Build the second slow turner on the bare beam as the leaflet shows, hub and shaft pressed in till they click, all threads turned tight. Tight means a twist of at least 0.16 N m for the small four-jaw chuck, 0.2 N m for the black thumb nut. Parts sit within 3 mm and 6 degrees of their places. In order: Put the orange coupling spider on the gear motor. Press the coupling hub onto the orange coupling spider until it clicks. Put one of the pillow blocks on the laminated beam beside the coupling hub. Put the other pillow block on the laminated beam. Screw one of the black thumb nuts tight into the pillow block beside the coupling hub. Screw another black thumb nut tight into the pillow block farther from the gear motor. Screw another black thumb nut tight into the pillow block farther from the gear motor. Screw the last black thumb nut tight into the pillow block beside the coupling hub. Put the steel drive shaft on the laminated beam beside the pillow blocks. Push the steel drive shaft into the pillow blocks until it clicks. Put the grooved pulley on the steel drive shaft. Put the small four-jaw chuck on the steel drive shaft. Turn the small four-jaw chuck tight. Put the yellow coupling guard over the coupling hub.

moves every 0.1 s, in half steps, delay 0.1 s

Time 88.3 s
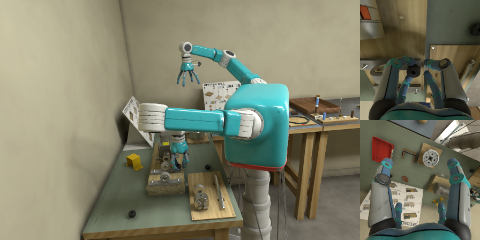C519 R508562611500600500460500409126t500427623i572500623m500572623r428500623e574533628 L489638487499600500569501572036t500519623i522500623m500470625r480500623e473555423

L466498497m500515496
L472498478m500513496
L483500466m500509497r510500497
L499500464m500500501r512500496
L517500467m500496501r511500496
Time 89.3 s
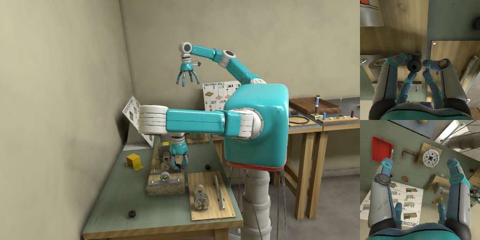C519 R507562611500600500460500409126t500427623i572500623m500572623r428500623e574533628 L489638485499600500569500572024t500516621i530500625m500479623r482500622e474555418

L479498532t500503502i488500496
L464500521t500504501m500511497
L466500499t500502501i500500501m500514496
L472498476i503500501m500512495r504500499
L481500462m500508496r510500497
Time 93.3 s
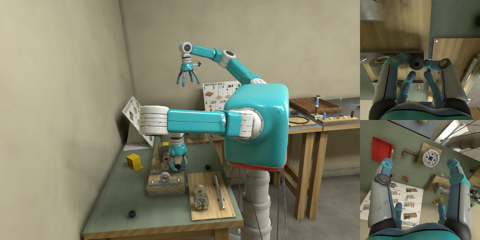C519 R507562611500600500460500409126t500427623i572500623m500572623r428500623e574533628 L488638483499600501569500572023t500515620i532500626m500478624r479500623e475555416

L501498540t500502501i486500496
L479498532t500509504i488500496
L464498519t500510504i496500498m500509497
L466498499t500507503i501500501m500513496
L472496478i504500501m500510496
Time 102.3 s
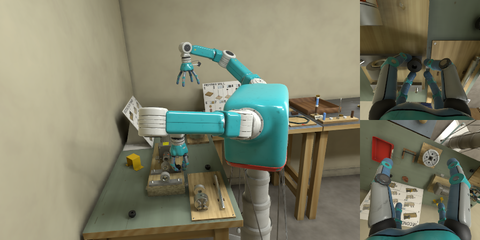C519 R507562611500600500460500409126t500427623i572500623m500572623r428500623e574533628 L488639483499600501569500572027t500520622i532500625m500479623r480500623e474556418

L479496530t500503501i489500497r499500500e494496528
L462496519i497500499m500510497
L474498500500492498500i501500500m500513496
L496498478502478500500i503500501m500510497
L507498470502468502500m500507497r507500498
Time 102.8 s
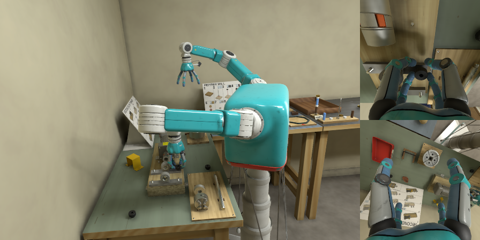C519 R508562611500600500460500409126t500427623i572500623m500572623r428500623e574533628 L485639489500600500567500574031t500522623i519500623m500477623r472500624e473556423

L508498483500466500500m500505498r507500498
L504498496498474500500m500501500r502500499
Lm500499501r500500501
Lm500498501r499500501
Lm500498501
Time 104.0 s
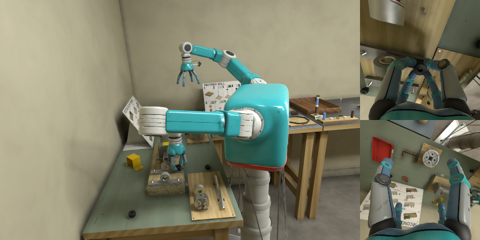C519 R508562611500600500460500409126t500427623i572500623m500572623r428500623e574533628 L486639485500600500549500587024t500519624i519500624m500482624r481500624e473556420

Lt500474483i465500473m500535473r536500473
Li466500474m500534474
L502496500502506500500r535500474
L502496498500516500500
L502496498500526500500t500476484
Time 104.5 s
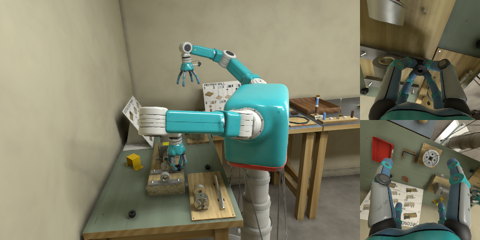C519 R508562611500600500460500409126t500427623i572500623m500572623r428500623e574533628 L486639485500600500550500587021t500517622i517500622m500483623r483500623e473557419

L502496500500528500500
L502496498500528500500
L502496498500530500500
L502496500500526502500e500492500
L502496498500516500500
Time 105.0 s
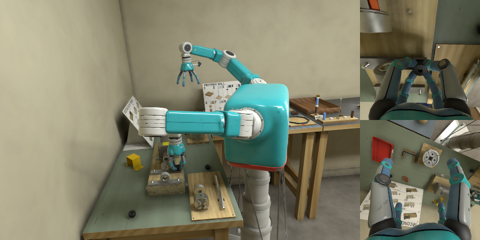C519 R508562611500600500460500409126t500427623i572500623m500572623r428500623e574533628 L486639485500600500569500572021t500518622i517500622m500483623r483500623e473557419

L502496498500510500500
L502496498500510500500
L502496498500510500500
L502496498500508500500
L502496500500508500500
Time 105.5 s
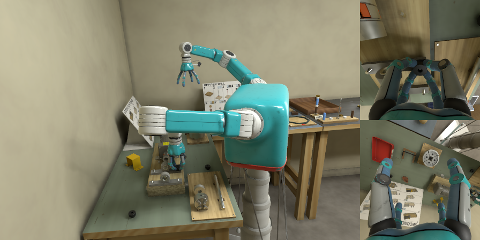C519 R508562611500600500460500409126t500427623i572500623m500572623r428500623e574533628 L486639485500600500577500564021t500518622i517500622m500483623r483500623e473556420

L502496500500510500500
L502496498500510500500
L502496498500510500500
L502496500500510500500
L502496500500510500500
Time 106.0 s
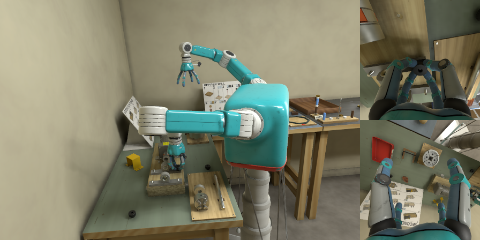C519 R508562611500600500460500409126t500427623i572500623m500572623r428500623e574533628 L486639485500600500581500559021t500518622i517500622m500483623r483500623e473556420

L502496498500510502500
L502496500500510502500
L502496500500508500500
L502496500500508500500
L504496500500508500500
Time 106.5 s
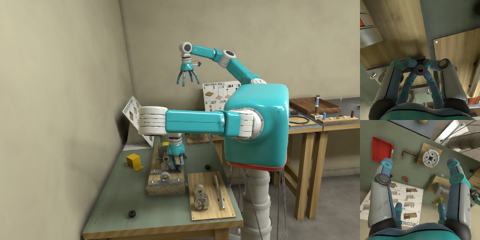C519 R508562611500600500460500409126t500427623i572500623m500572623r428500623e574533628 L485639485500600500585500553021t500519623i517500622m500484622r483500623e473556420

L504496500500508500500
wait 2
Lt500480489i473500483m500526483r528500482
Lt500493497i490500496m500510496r510500496
L504496500500502500500t500501500i501500500m500499500r499500500
Lt500502500i502500500m500498500r498500500
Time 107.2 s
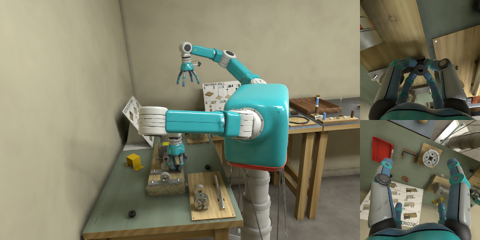C519 R508562611500600500460500409126t500427623i572500623m500572623r428500623e574533628 L485639485500600500587500550022t500519623i517500623m500484622r483500623e473556420

Lt500503499i502500499m500498499r497500499
Lt500504499i503500499m500497499r497500499
Lt500502500r497500500
Li502500500
L500496498i502500500m500497500r497500500
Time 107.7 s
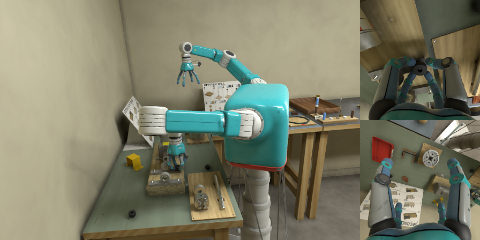C519 R508562611500600500460500409126t500427623i572500623m500572623r428500623e574533628 L486639485500600500587500549031t500524622i522500622m500479622r478500623e473556420

Lt500501500r498500500
L500498498500498500500i502500500
L502498500500484500500i501500501m500498501
L502498500502470500500t500501501i501500501
L502498500502464500500
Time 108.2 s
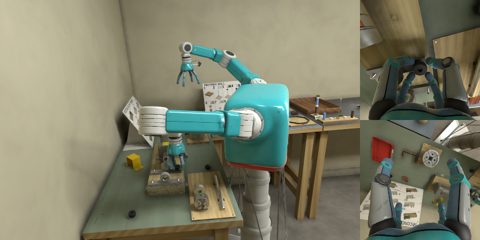C519 R508562611500600500460500409126t500427623i572500623m500572623r428500623e574533628 L486639485500600500585500553035t500524623i524500623m500476623r476500623e473556420

L502496498500464500500
L500496498500462500500e501494506
L500498500500462500500
L502498500500464502500
L502498498500466500500
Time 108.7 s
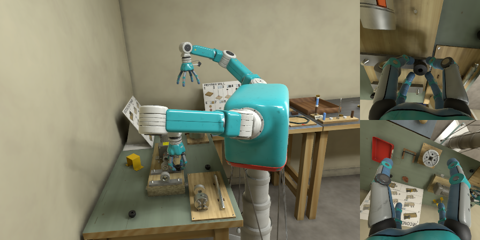C519 R508562611500600500460500409126t500427623i572500623m500572623r428500623e574533628 L485639485500600500562500579037t500525624i525500623m500475623r476500623e474556420

L502496498500478500500
hold
L502498500
hold
hold
hold
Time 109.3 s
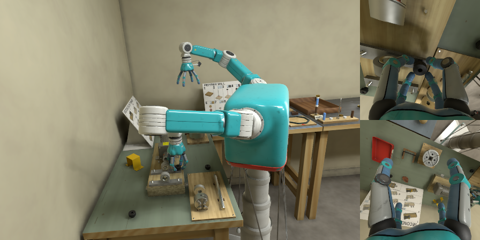C519 R508562611500600500460500409126t500427623i572500623m500572623r428500623e574533628 L486639485500600500548500588037t500525624i525500623m500475623r476500623e473556420

Lt500491500i491500500m500509500r508500500
Lt500496499i495500499m500505499r504500499
Lt500487494i482500492m500518492r517500493
Lt500499500i497500500m500505500r504500501
Lt500495498i492500497m500507498r506500498
Lt500485493i479500489m500520489r520500489
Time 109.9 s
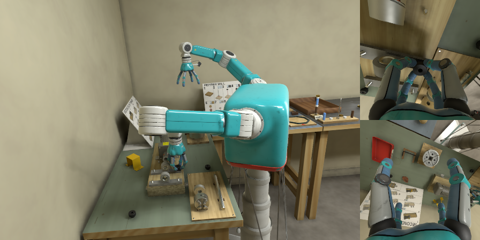C519 R508562611500600500460500409126t500427623i572500623m500572623r428500623e574533628 L486639485500600500548500588024t500519623i519500623m500482622r481500623e473556420

Lt500476485i467500476m500532477r532500477
Lt500475484i466500475m500533476r532500476
Lm500531477
Lr531500478
L500496500500506500500
L500496500500516500500
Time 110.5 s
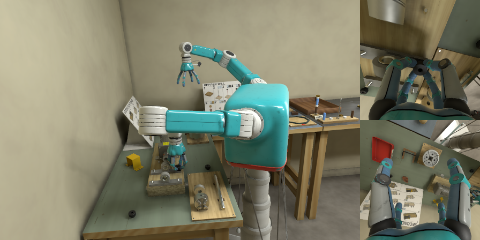C519 R508562611500600500460500409126t500427623i572500623m500572623r428500623e574533628 L486639485500600500549500587021t500518622i518500622m500484622r483500622e473556420

L502496500500524500500
L502496500500528500500
L502496500500528500500
L502496500500528500500
L502496500500526500500
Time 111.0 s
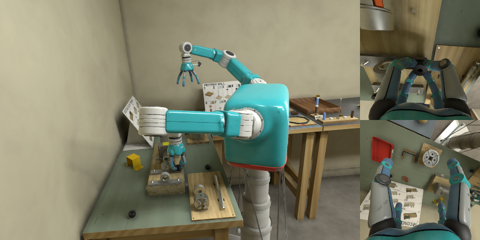C519 R508562611500600500460500409126t500427623i572500623m500572623r428500623e574533628 L486639485500600500565500576021t500517622i517500622m500484622r483500622e473556420

L502496500500518500500
L502496498500512500500
L502496498500510500500
L502496500500510500500
L502496500500510500500
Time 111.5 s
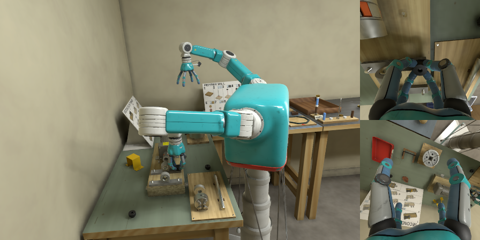C519 R508562611500600500460500409126t500427623i572500623m500572623r428500623e574533628 L486639485500600500576500566020t500517622i517500622m500484622r483500622e473557419

L502496500500510500500
L502498500500500500500
hold
hold
hold
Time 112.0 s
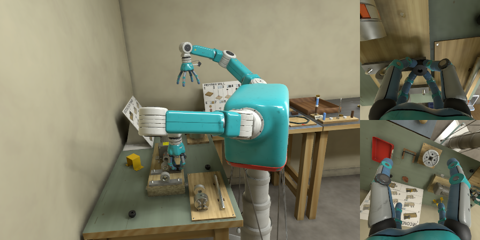C519 R508562611500600500460500409126t500427623i572500623m500572623r428500623e574533628 L486639485500600500577500564020t500517622i517500622m500483622r483500622e473557420

hold
Lt500480489i471501481m500528482r528501482
Lt500491496i487500494m500513494r513500494
L502496500t500501500i501500500m500499500r499500500
Lt500502500i502500500m500498500r498500500
Lt500503500i502500500m500498500r498500500
Lt500503500i503500500m500497500r497500500
Lt500506500i507500500m500493500r493500500
Lm500493500
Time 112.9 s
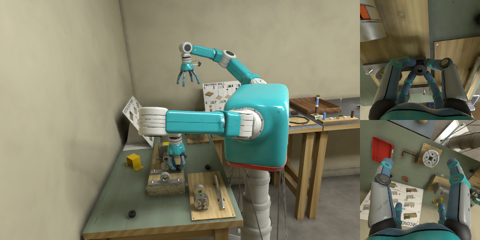C519 R508562611500600500460500409126t500427623i572500623m500572623r428500623e574533628 L486639485500600500577500564027t500521622i520500623m500480623r480500622e473557420

Lt500504501r495500501
Li503500501r497500501
Lt500502501
Lt500501500
L500496498
L500482496
L498462496
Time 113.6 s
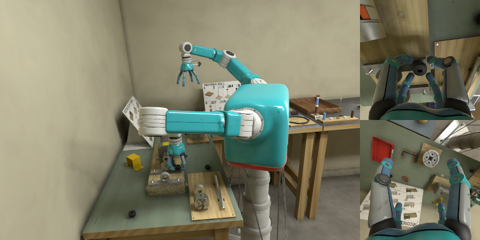C519 R508562611500600500460500409126t500427623i572500623m500572623r428500623e574533628 L486639485500600500577500563041t500527623i528500623m500473623r473500623e473557419

L488444481500498500500m500499501
L473438462
L453450438500496500500
L437470418500496500500
L427484410500494500500
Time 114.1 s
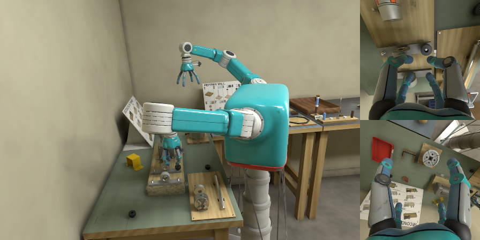C519 R508562611500600500460500409126t500427623i572500623m500572623r428500623e574533628 L479627478500600500576500565042t500528623i528500623m500472623r473500623e480551408

L426494407498494500500e543498437
L426498407498494500500
L425496409500496500500
L426498407500496500500
L428500408500494500500
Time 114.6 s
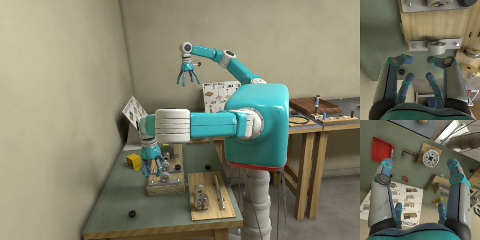C519 R508562611500600500460500409126t500427623i572500623m500572623r428500623e574533628 L461625456500600500573500568042t500528623i528500623m500472624r473500623e491551391

L431514412
L435532418498496502500
L451552440
L471564465500498500500
L487558485e485514511
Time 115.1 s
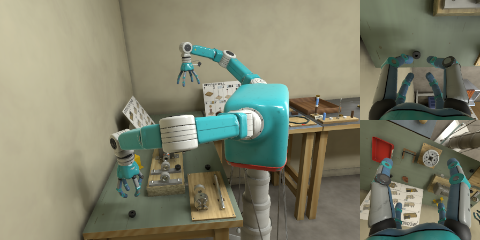C519 R508562611500600500460500409126t500427623i572500623m500572623r428500623e574533628 L441632431500600500570500571042t500528623i528500623m500472624r473500623e493555387

L497542494
L502520500
L502506500
hold
hold
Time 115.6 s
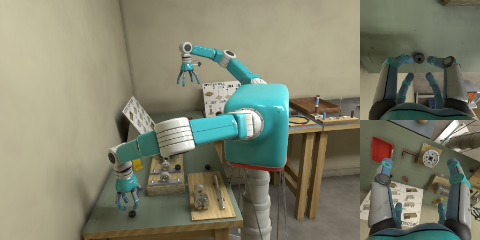C519 R508562611500600500460500409126t500427623i572500623m500572623r428500623e574533628 L439642429500600500570500572042t500528623i528500623m500472624r473500623e491558389

hold
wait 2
L502514498500498502500
L500532498
L500542500
L500540500
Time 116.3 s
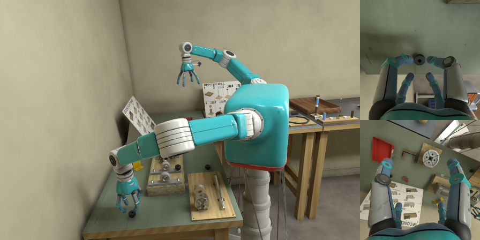C519 R508562611500600500460500409126t500427623i572500623m500572623r428500623e574533628 L439646429500600500569500572042t500528623i528500623m500472624r473500623e490559389

L502534500
L502522500
L502510498
hold
hold
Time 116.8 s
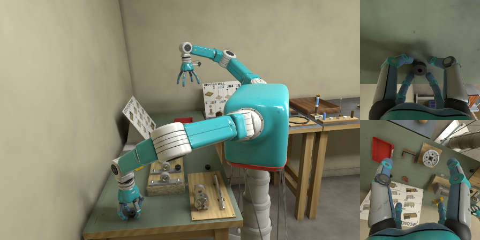C519 R508562611500600500460500409126t500427623i572500623m500572623r428500623e574533628 L439654429500600500569500572042t500528623i528500623m500472624r473500623e488562391

hold
Lt500492500i491500500m500509500r508500500
Lt500488500i487500500m500513500r512500500
Lt500488500i488500500m500513500r512500500
Lt500496498i492500497m500508497r507500497
Lt500491495i485500492m500516491r515500492
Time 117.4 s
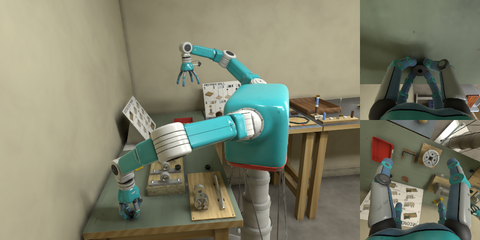C519 R508562611500600500460500409126t500427623i572500623m500572623r428500623e574533628 L439654429500600500569500572024t500518624i519500624m500481625r481500624e488562390

L500498500t500485491i477500485m500524485r523500486
Lt500484492i477500486
Lt500485492
Lr523500487
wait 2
L502478500
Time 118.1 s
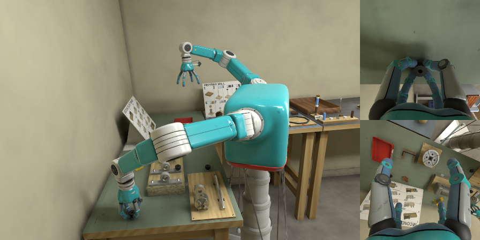C519 R508562611500600500460500409126t500427623i572500623m500572623r428500623e574533628 L439654429500600500569500572021t500517622i517500623m500482623r482500623e488563391

L505458506
L516444525
L528440545
L539440566
L546442578e492474517
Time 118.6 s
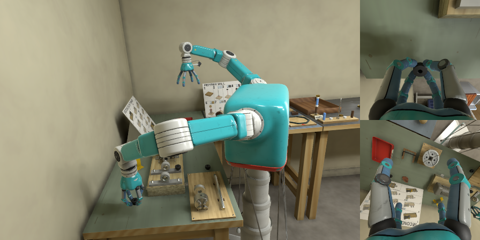C519 R508562611500600500460500409126t500427623i572500623m500572623r428500623e574533628 L442644435499600500569500572021t500517622i517500623m500482623r482500623e490559389

L549446584
L549448582
L544454574
L535464559
L525488540
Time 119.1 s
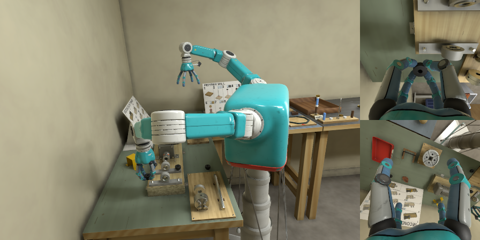C519 R508562611500600500460500409126t500427623i572500623m500572623r428500623e574533628 L455629458499600500569500572021t500517622i517500623m500482623r482500623e487553395

L516506523500500500500
L507508511
hold
hold
hold
hold
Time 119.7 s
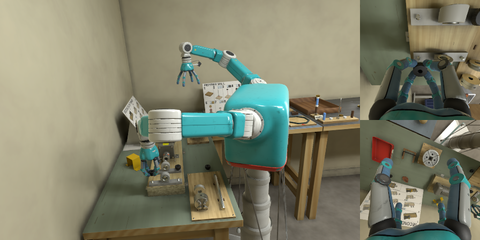C519 R508562611500600500460500409126t500427623i572500623m500572623r428500623e574533628 L458630462500600500569500572021t500517622i517500623m500482623r482500623e484553399

Li478501488r523501487
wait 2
L500502500
L498512500
L496518502
L498518502i478501488r523501487
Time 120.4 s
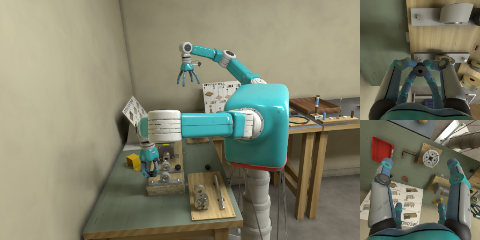C519 R508562611500600500460500409126t500427623i572500623m500572623r428500623e574533628 L457632462500600500569500572021t500517622i517500623m500482623r482500623e484554399

L500516500i478501488r523501487
L502512500i478501488r523501487
L502510500i478501488r523501487
L500508500i478501488r523501487
L500504498i478501488r523501487
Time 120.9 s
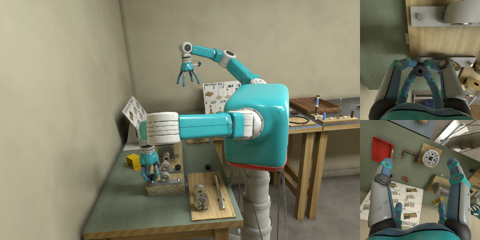C519 R508562611500600500460500409126t500427623i572500623m500572623r428500623e574533628 L457636463500600500569500572021t500517622i517500623m500482623r482500622e483556400

L502502498i478501488m499522488r523501487
L502502498i478501488m499522488r523501487
L502502500t500485491i478502487m499522487r523501486
L502502500i478502487m499522487r523502486
L502502500i478502488m499522488r523502487
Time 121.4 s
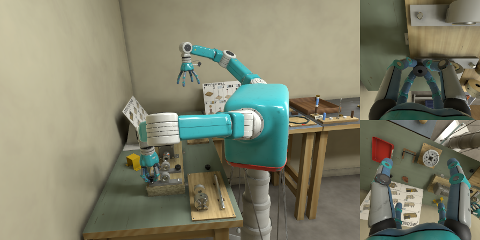C519 R508562611500600500460500409126t500427623i572500623m500572623r428500623e574533628 L457638463500600500569500572021t500517622i517500623m500482623r482500622e482556400

L502502500t500485492i478502487m499522487r522502487
L500500500i478502487m499522487r522502487
L500500500i478502487m499522487r522502487
Li478502487m499522487r523502487
L500500500i478502488m499522487r523502487
Li478502488m499522487r523502487
Li479502488m499522488r523502487
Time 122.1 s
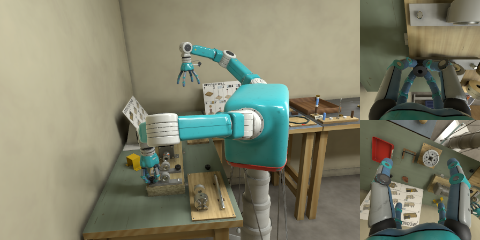C519 R508562611500600500460500409126t500427623i572500623m500572623r428500623e574533628 L457639463500600500569500572021t500517622i517500623m500482623r482500622e482557400

Li478502488m499522488r523502487
Li478502488m499522488r523502487
L500498500i478502488m499522487r523502487
Li478502488m499522487r523502487
Li478502488m499522488r523502487
Li478502488m499522488r523502487
Lt500491495i486501493m499514493r514501493
Lt500498499i497500499m500503499r503500499
Lt500501500i501500500m500499500r499500500
Lt500502500i502500500m500498500r499500500
L494498497
L478496496
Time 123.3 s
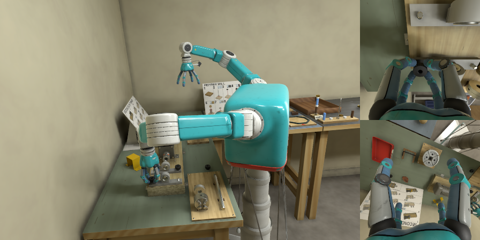C519 R508562611500600500460500409126t500427623i572500623m500572623r428500623e574533628 L457639463500600500569500572026t500519622i519500623m500480623r480500623e482557400

L473494488
L490496475t500496499
L511498469t500492497r504500498
L530500476t500487496
L537500491t500484495r501500500
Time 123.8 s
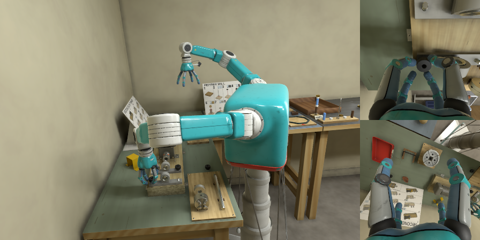C519 R508562611500600500460500409126t500427623i572500623m500572623r428500623e574533628 L456638459500600500569500572036t500529625i520500623m500480623r480500622e484557398

L531500515t500493498i491500497m500504499r503500500
L524500530t500498498i480499492m500511495r509500496
L509500535t500496498i476500491m500513494r511500495
L493498532t500502501i494500498m500498500r495500501
L478496526t500503502m500502500r491500504
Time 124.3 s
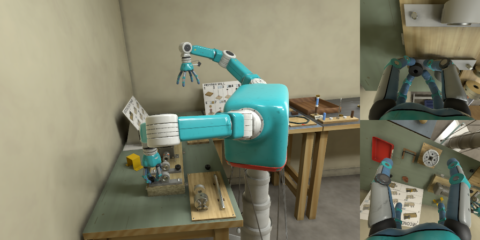C519 R507562611500600500460500409126t500427623i572500623m500572623r428500623e574533628 L459639463499600499568501573028t500517621i520500623m500475624r486500620e482557400

L467496513m500505499r492500503
L467498485i503500501m500507498
L477500464m500503499r506500499
L498500458m500501500r511500498
L521500464m500499500r509500498
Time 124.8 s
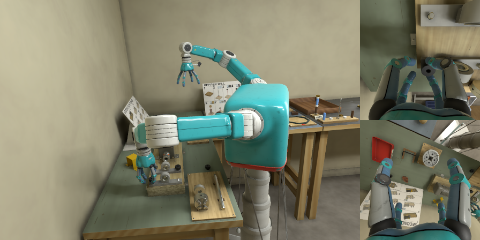C519 R507562611500600500460500409126t500427623i572500623m500572623r428500623e574533628 L452638462500600501569500572034t500527625i521500623m500479623r473500625e481558401

L539502471t500492498r504500499e518490477
L539500489t500488497
L531498517t500489497
L523500534i492500498r499500500
L509500537t500499499i489500497
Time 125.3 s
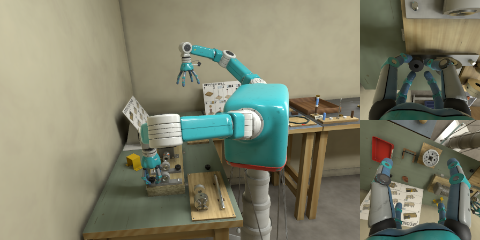C519 R507562611500600500460500409126t500427623i572500623m500572623r428500623e574533628 L459638461499600500569500573027t500519622i530500625m500478623r479500623e484556397

L489498529t500503501i490500498
L472498522i495500499m500506499
L465498507t500503501i501500500m500510498
L469496483m500509498r502500499
L477498464m500503499r509500498
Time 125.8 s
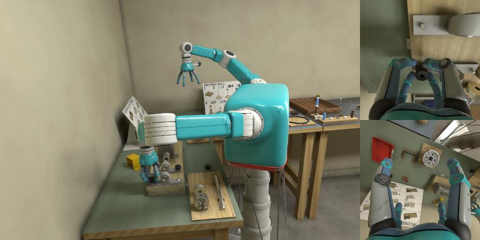C519 R508562611500600500460500409126t500427623i572500623m500572623r428500623e574533628 L455638465500600500569500572030t500521623i520500623m500478623r469500625e480558403

L496500457m500499500r512500497
L519498463t500497499r510500497
L538502473t500491498r504500499
L539502489t500488496r499500500
L531500515t500489497i498500500
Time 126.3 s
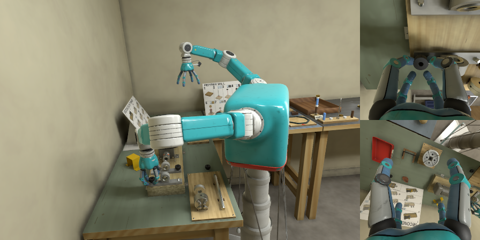C519 R508562611500600500460500409126t500427623i572500623m500572623r428500623e574533628 L457638458499600500569500573034t500526624i526500624m500478623r481500622e484557397

L523500534t500493498i492500499r498500501
L509500537t500499500i489500498e479498532
L489498529t500503501i490500497
L472498524t500504501i495500498m500506499
L465498509i501500500m500509498
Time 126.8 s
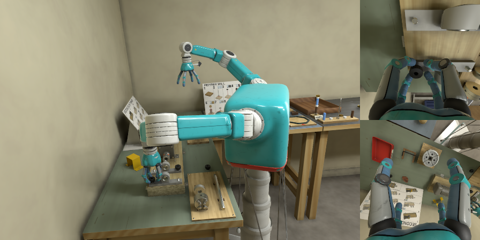C519 R508562611500600500460500409126t500427623i572500623m500572623r428500623e574533628 L458639465500600500569501573035t500520623i520500623m500471625r478500623e481557401

L467496483m500509498
L477498462m500503499r509500498
L496500457r512500496
L519500463m500499500r510500496
L538502473t500491498r504500498
